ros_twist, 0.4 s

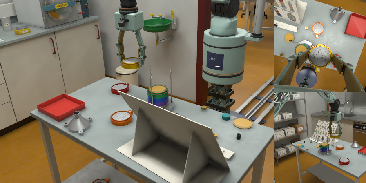R 863 -87 252, 1 -1 -100, 13 -99 1, 107. Base. Camera 1877 890 756, -66 -62 -44, -66 75 -6

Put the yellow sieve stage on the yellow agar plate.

twist: {linear: {x: -0.074, y: 0.228, z: 0.087}, angular: {x: 0.01, y: -0.01, z: 0.17}}
gripper: {position: 0.101}
cmd_vel: {linear: {x: 0.000, y: 0.000}, angular: {z: 0.000}}
